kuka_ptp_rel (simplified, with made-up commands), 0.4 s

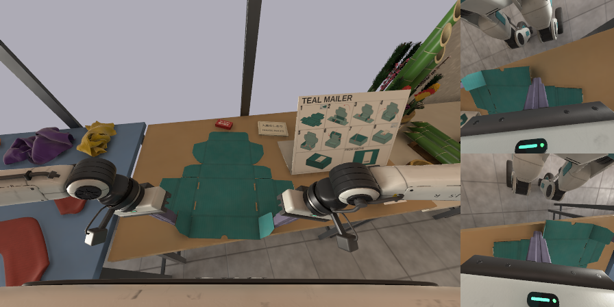R joints 89 59 -116 137 -107 54 -99, 286 -135 49, 0 33 -94, 2 94 33, 0. L joints 84 67 -109 136 78 -57 67, 292 167 49, -1 -33 -94, 2 94 -33, 0. Torso joints 356. Base. Head 0 50. Camera 148 0 540, 64 0 -77, 0 -100 0

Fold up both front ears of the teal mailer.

R: PTP_REL {A1 -2.47, A2 -5.75, A3 1.67, A4 -1.33, A5 -2.65, A6 -1.30, A7 5.51}
L: PTP_REL {A1 -2.09, A2 -4.98, A3 0.66, A4 -0.54, A5 -2.72, A6 2.26, A7 5.18}
